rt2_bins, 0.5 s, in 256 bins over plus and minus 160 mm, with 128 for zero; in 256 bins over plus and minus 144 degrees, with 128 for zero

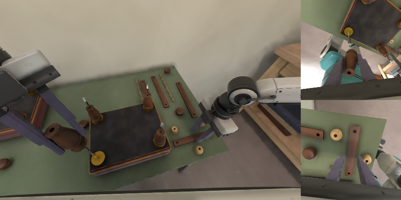R 346 -202 45, -4 17 -99, -98 -22 0, 39. L 248 168 280, -24 -30 -92, 77 -64 0, 40. Base. Camera 145 -2 539, 62 -2 -79, -3 -100 0

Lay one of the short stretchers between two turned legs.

0 127 128 123 128 128 129 177 128 128 128 128 128 128 195 128 128 128
